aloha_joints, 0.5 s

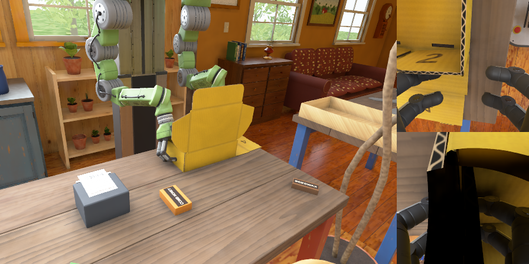R joints -16 -31 32 103 145 87 83, 456 -128 12, 53 -1 -85, 3 100 1, 4, tips 19 -12 130, 18 8 130, -18 8 130, -18 -12 130. L joints -11 -39 46 104 43 -126 53, 366 152 36, 17 0 -99, -98 4 -17, 47, tips 18 32 131, 18 -31 131, -18 -32 131, -18 31 131. Torso joints 695. Base. Camera 1185 -612 538, -71 57 -41, 60 80 7
[-0.190, -0.683, 0.809, 1.810, 0.746, -2.208, 0.926, 0.37, 0.018, 0.032, 0.131, 0.018, -0.031, 0.131, -0.018, -0.032, 0.131, -0.018, 0.031, 0.131, -0.284, -0.549, 0.557, 1.798, 2.537, 1.518, 1.444, 0.03, 0.019, -0.012, 0.130, 0.018, 0.008, 0.130, -0.018, 0.008, 0.130, -0.018, -0.012, 0.130, 0.695, 0.000, 0.000, 0.000]

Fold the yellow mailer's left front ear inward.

[-0.335, -0.671, 0.842, 1.763, 0.727, -2.211, 1.066, 0.04, 0.018, 0.013, 0.124, 0.018, -0.004, 0.118, -0.018, -0.004, 0.118, -0.018, 0.005, 0.119, -0.307, -0.559, 0.504, 1.800, 2.533, 1.390, 1.545, 0.00, 0.019, 0.006, 0.117, 0.018, -0.017, 0.109, -0.018, -0.017, 0.107, -0.018, 0.015, 0.109, 0.694, 0.000, 0.000, 0.000]
